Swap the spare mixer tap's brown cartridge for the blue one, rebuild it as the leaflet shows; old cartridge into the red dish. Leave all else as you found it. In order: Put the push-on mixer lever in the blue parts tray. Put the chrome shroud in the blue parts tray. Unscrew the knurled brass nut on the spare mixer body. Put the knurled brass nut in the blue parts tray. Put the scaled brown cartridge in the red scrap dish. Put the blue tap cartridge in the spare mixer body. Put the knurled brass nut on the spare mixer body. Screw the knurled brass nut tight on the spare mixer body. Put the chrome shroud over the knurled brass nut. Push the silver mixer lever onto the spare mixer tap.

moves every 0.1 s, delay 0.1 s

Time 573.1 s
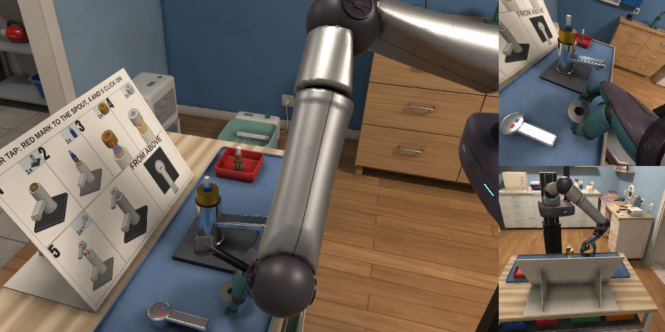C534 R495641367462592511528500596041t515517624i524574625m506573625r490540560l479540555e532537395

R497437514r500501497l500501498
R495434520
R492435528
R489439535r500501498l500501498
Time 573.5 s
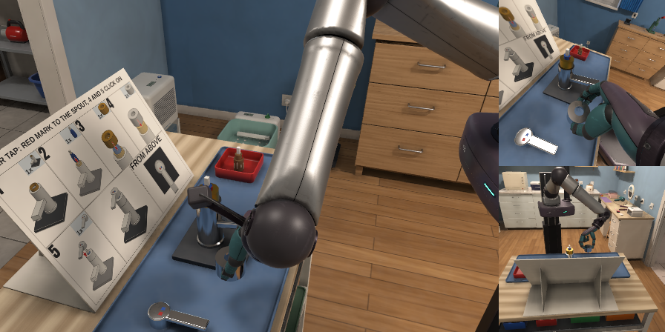C534 R493621372462592511528500596041t515517624i524573625m506573625r490541558l479541553e537524403

R486444543
R484451550
R482459555
R481467557
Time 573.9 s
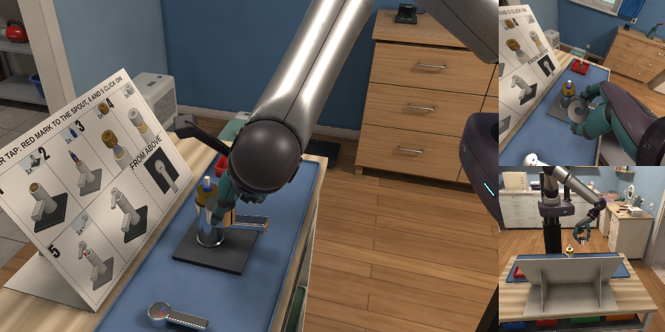C534 R488605386462592511528500596041t515517624i524573625m506573625r490542556l478542551e545512413

R482479554
R484490548
R489500536e505502519
R493506523
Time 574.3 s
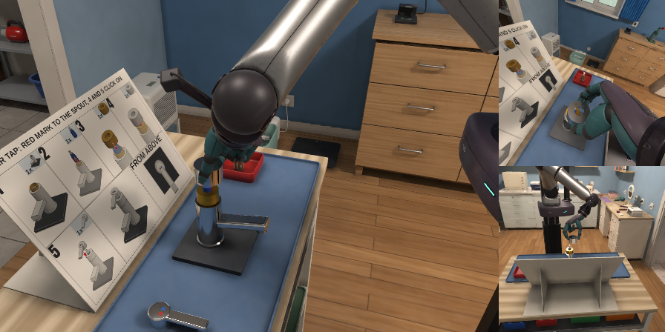C534 R482601401462592511528500596041t515517624i524573625m506573625r490542556l478542551e550509421

R497507512
hold
hold
hold
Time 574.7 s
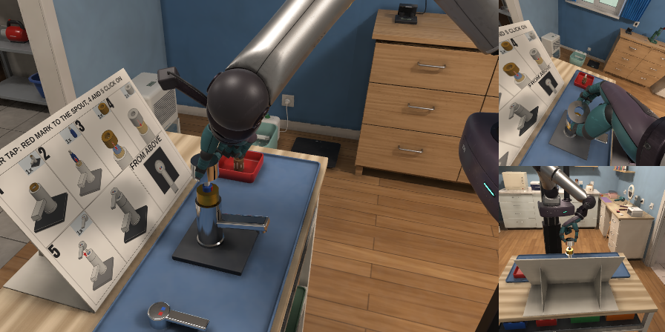C534 R481603404462592511528500596041t515517624i524573625m506573625r490542556l478542551e549510423

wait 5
R502504501499500500500
R503509502498500500500
R504514503
R503516502t500522495m500490497r499501499
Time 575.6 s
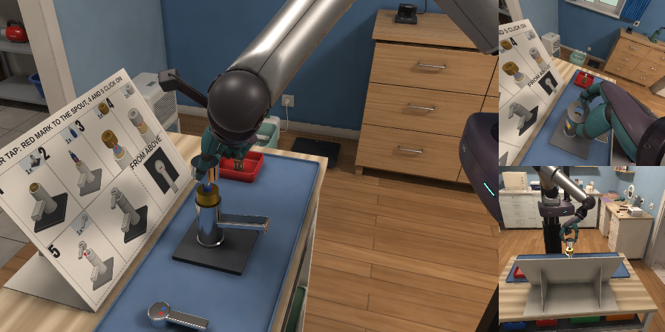C534 R482604404462592510528501596041t515517624i524573625m506573625r490542556l478542551e549511424

R502516501
R501514500
R501511501
R501507501
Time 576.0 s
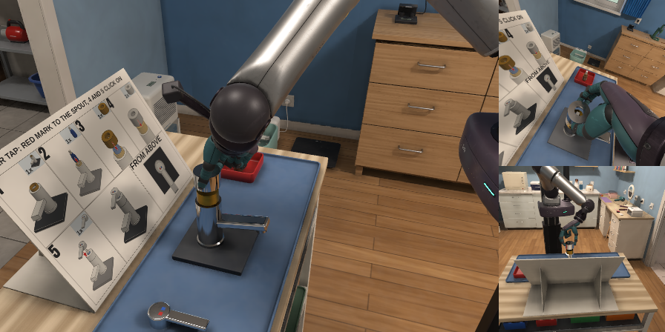C534 R482609405462592510528502596041t514517624i524573625m506573625r490543556l478542551e547513424

R502505501
R502504500
R501505500
R501506500
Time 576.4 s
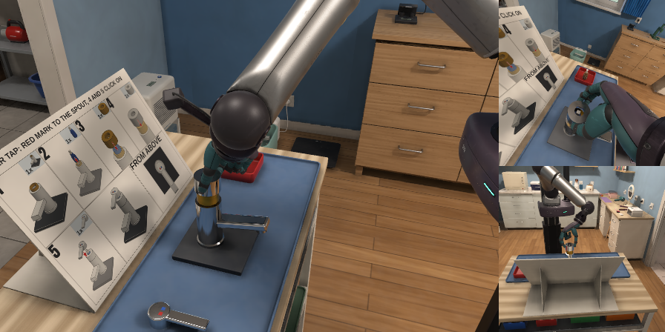C534 R482611405462592510528501596041t514517624i524573625m506573625r490543556l478542551e547514424

R501507501t502522495
R501507501
R501508501
R501509501
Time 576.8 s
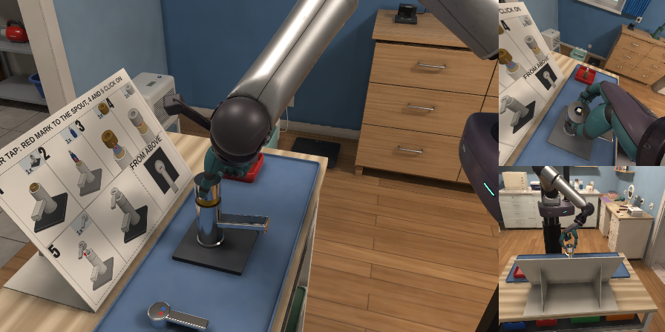C534 R482614405462592510528501596041t515517624i524573625m506573625r490543556l478542551e546516423

R501509501
R501509501
R501507500
hold
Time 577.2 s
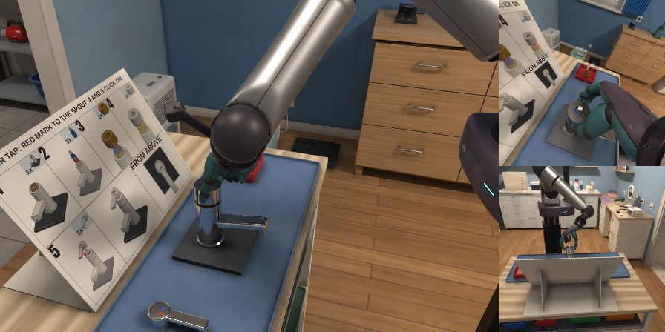C534 R482617405462592510528502596041t515517624i524573625m506573625r490543556l478542551e545518423

R501502500
hold
hold
hold
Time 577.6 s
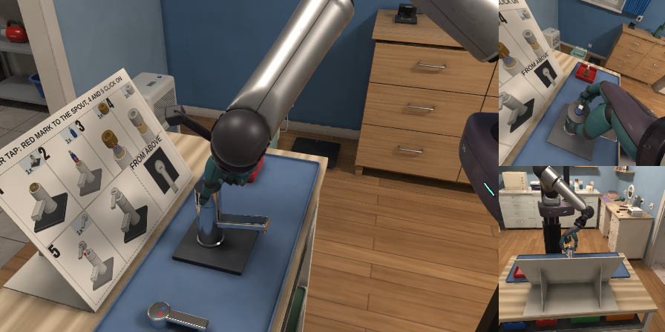C534 R482617405462592510528501596041t515517624i524573625m506573625r490543556l478542551e544518423

R502501501
R502502501
R502503501t503522495i498489498
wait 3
R501501500
R501499500
R501498501
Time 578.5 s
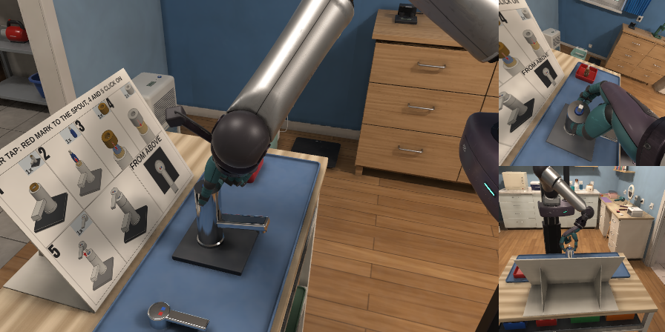C534 R482618405462592510528501596041t516517624i524573625m507573625r490543556l478542551e544518423

R501497501
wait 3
Rt501512498i499495499m500495499
Rt501500500i501500500m500499500
Rt500498500i500502500m500502500
Rt500496500i500504500m500504500
Rt500495500i499508500m500509500r500499502l500499501
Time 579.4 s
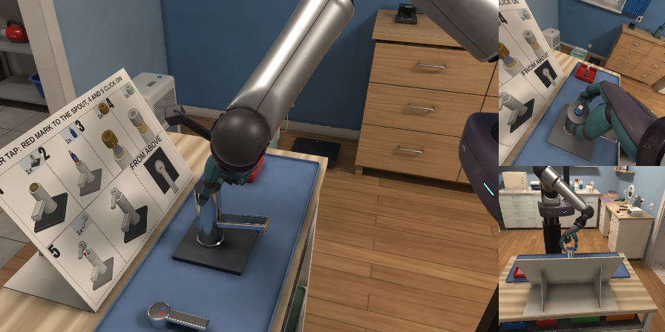C534 R482617405462592510528501596047t515514624i524575625m506575625r490543556l478542551e545517423

Rr500498506l501497503
Rt500499500i500504500m500505500r500499504l501498505
Rr501498504
Rr500499505l500500502
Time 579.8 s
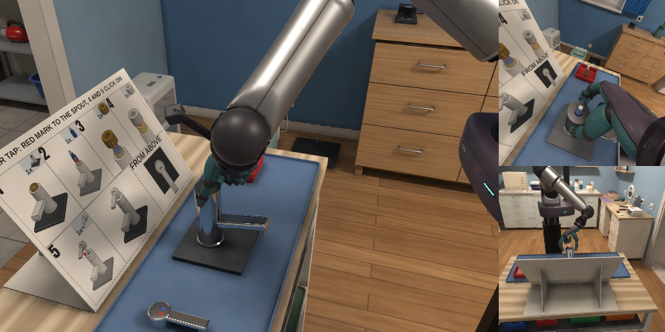C534 R482617405462592510528501596056t515511624i523582625m506582625r490541560l479539555e545517423

Rt500501500l500500502
R502495500r500501503
R502486500r500500502l500500502
R501471499
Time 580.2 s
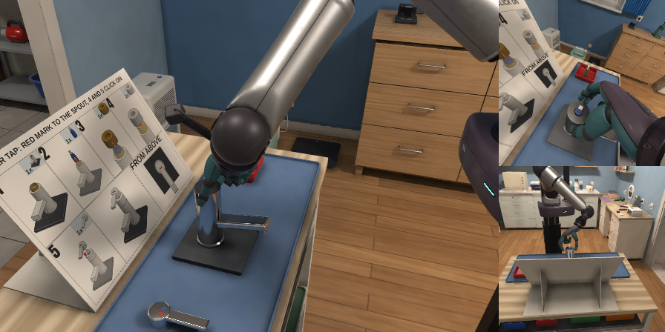C534 R482616405462592510528502596055t515512624i524582625m506582625r490540565l478539557e545517423

R500456497r500500501l501500502
R498451491
R494457482
R489476470501500501500
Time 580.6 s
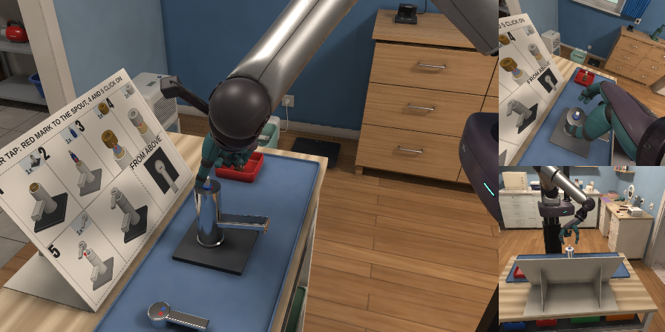C534 R481603402462592510528502596055t515512624i524582625m506582625r490540566l479539559e549510422

R485499458e480517473
R482520450501500502500
R481535448501500502500
R482544449501500503500
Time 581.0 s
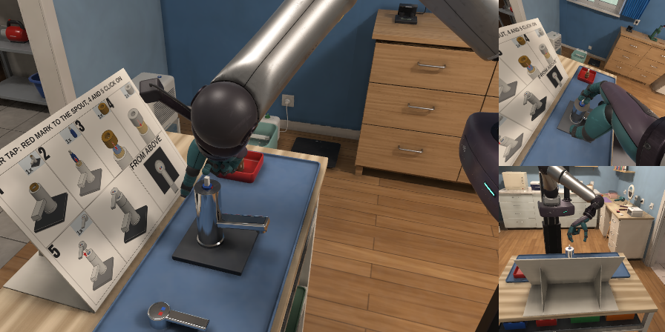C534 R476605388461591511528501596055t515512624i524582625m506582625r490540566l479539559e542517413

R483550451501500503500
R484553452501500503500
R485555454
R486554457501500502500
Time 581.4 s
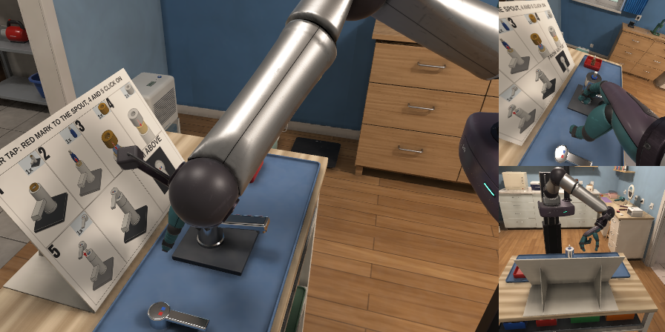C534 R470621373459590512529500596055t515512624i524582625m506582625r490540566l479539559e534532398

R487551462
R489544468501499502500
R492535475500499502500
R495524484
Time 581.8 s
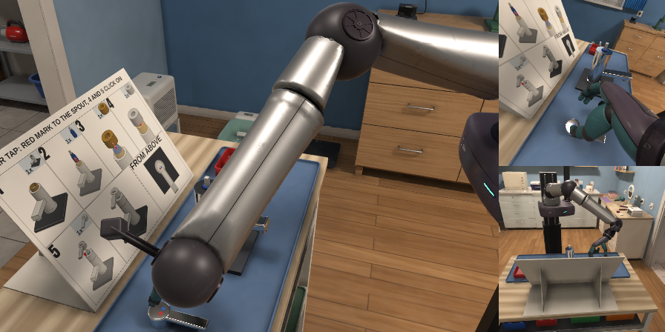C534 R466636362458590513528500596055t515512624i524582625m506582625r490540566l479539559e531546386

R498513492
hold
hold
R501500500
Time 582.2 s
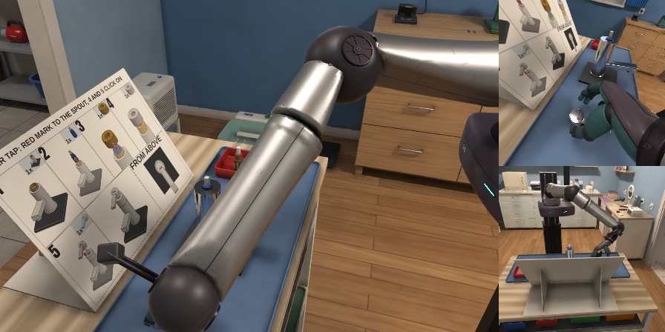C534 R465640360457589513528500596055t515512624i524582625m506582625r490540566l479539559e531550383

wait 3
R501503501t500505500i500495500m500495500
R500508500500501500500
R499512500t500505500i500495500m500495500
R499513500t500504500i500495500m500495500
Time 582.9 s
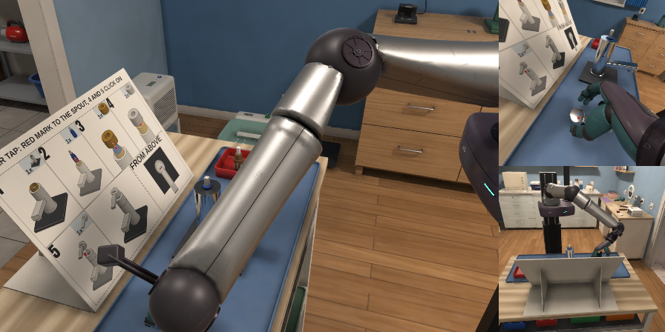C534 R465641359457589513528500596047t515515624i524578625m506578625r490540566l479539559e531552382

R500512501t500504500i500495500m500495500
R501511501500500501500t500504500i500495500m500495500
R501509501t500504500i500495500m500495500
R501506501t500504500i500495500m500495500
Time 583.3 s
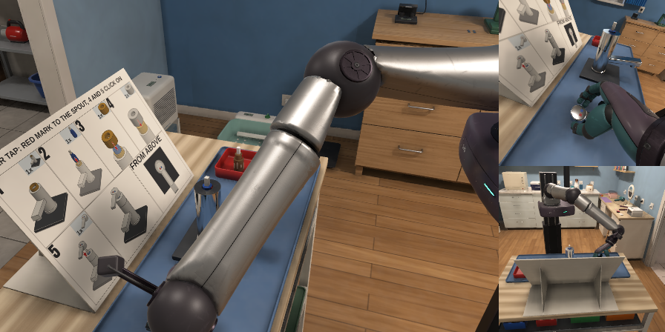C534 R464645359457589513529500596037t515520624i524572625m506572625r490540566l479539559e531555381

Rt500504500i500495500m500495500
Rt500499500i500501500m500497500
Rt500507499i499496499m500497499r500500499
Rt501516496i499492498m500494497r500500497l500500498
Rt501523494i499489497m499491496
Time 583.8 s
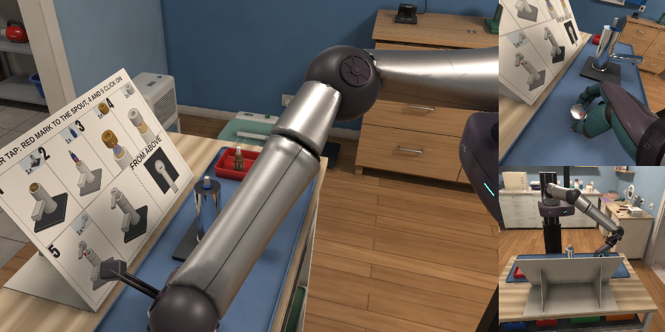C534 R464647359456589513529500596033t516521624i524570625m506568626r490540566l479539559e531555381

R501497501r500500497l501500497
R501488502i499488497m499490497r500500497
R502475503m500490497r500500497l501501498
R503456507r500500497l500500498
